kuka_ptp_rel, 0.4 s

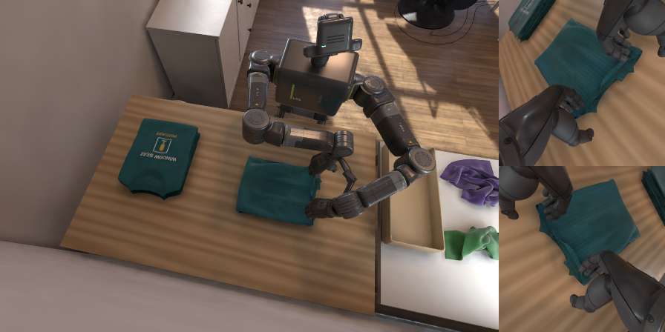R joints 107 -10 -90 89 -86 98 -19, 360 161 82, -21 40 -89, 42 -79 -45, 50, tips 15 14 124, 21 79 126, 4 80 125, -13 80 122, -28 82 109. L joints 97 39 -81 84 101 -87 -51, 528 182 80, 4 33 -94, 11 94 33, 50, tips 15 -14 124, 21 -79 125, 4 -80 125, -12 -80 122, -28 -82 109. Torso joints 191. Base. Camera 836 -7 1070, -38 -13 -92, -31 95 -1

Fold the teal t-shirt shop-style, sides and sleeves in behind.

R: PTP_REL {A1 0.79, A2 1.20, A3 0.12, A4 1.82, A5 0.68, A6 1.21, A7 1.34}
R: GRIP(52.2)
R: SET_thumb({thumb_x 0.1, thumb_y -1.1, thumb_z 0.0})
R: SET_index({index_x 0.0, index_y 1.1, index_z -1.0})
R: SET_ring({ring_x 0.0, ring_y 0.9, ring_z 0.0})
R: SET_little({little_x 0.1, little_y 1.2, little_z -0.3})
L: PTP_REL {A1 0.24, A2 -1.80, A3 0.49, A4 -1.59, A5 0.44, A6 -0.06, A7 0.56}
L: GRIP(52.2)
L: SET_thumb({thumb_x 0.0, thumb_y 1.1, thumb_z 0.0})
L: SET_index({index_x 0.0, index_y -1.1, index_z 0.0})
L: SET_ring({ring_x 0.0, ring_y -1.0, ring_z 0.0})
